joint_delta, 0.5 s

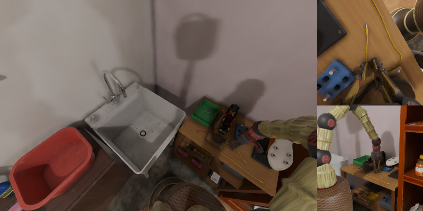R joints 3 18 30 99 0 33 -61, 559 -28 22, 0 0 -100, -84 53 0, 20. Torso joints 160. Base. Head 39 54. Camera 35 237 841, 46 37 -81, 62 -78 0

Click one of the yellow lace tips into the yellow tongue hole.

R509487498508500507491503 B500500500 E500500
